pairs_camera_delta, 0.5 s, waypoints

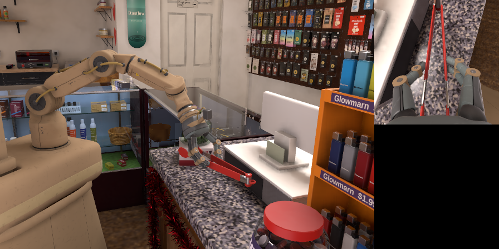R 64 94 862, 43 87 -23, -78 23 -59, 35, tips 0 -26 122, 10 23 123, -10 24 123. Camera 423, 1 -96 -28

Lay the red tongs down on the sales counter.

position x=+7 y=+64 z=+8 rotation rx=-0.1 ry=+0.3 rz=+0.8 grip=-16 thumb thumb_x=+0 thumb_y=+3 thumb_z=-1 index index_x=+0 index_y=-3 index_z=-1 middle middle_x=+0 middle_y=-3 middle_z=+0
